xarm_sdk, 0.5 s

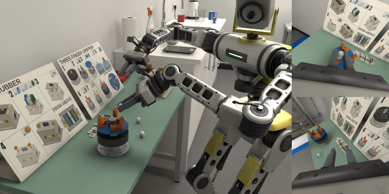R 472 -286 205, 75 33 -57, 39 -92 0, 30. L 594 -4 190, 76 -35 -55, -42 -91 0, 18. Base. Camera 908 828 603, -40 -83 -39, -90 43 1
right.set_servo_cartesian([472.0, -285.6, 204.9, -179.7, -55.0, 23.0])
right.set_gripper_position(235)
left.set_servo_cartesian([594.4, -4.2, 189.8, 179.7, -56.5, -24.8])
left.set_gripper_position(138)
base.move(0.0, 0.0, 0.0)

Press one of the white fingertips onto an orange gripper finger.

right.set_servo_cartesian([472.1, -285.5, 205.1, -179.6, -55.0, 23.0])
left.set_servo_cartesian([594.5, -4.6, 181.3, 179.7, -56.6, -24.8])
left.set_gripper_position(3)
